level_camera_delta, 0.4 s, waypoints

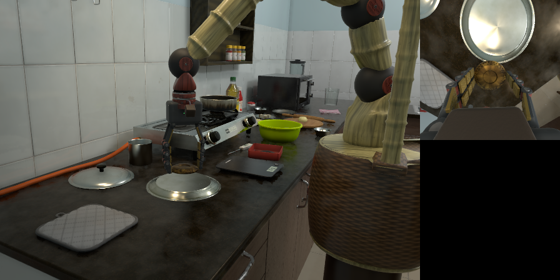R -66 308 930, 1 100 -1, 95 0 30, 78. Base. Camera 425, 1 25 97, 100 -2 0

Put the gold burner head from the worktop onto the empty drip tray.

R482478654500500500492 B500500500
